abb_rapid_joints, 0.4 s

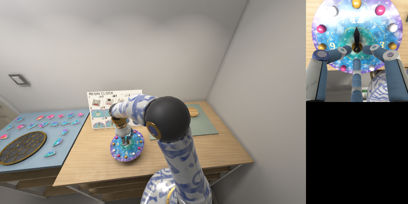R joints -41 20 -1 108 0 52 161, 385 275 114, 0 0 -100, -52 -86 0, 26, tips 0 -21 146, 18 11 146, -18 10 147. Torso joints 530. Base. Camera 25 143 704, 77 -8 -64, -10 -99 0
MoveAbsJ [-40.8,19.6,-0.6,108.2,-0.1,52.2,161.4], vmax, fine, tool0;
g_MoveTo 25.6;
Set_thumb [0.0,-20.8,146.3];
Set_index [17.9,10.5,146.3];
Set_middle [-18.3,10.1,146.8];
Set_torso [529.5];
Set_base [0.0,0.0,0.0];

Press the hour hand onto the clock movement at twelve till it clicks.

MoveAbsJ [-40.8,20.8,-0.7,109.2,-0.1,49.9,161.3], vmax, fine, tool0;
g_MoveTo 25.4;
Set_thumb [0.0,-20.6,145.8];
Set_index [17.9,10.7,146.3];
Set_middle [-17.8,9.7,146.1];
Set_base [-0.1,0.0,0.0];
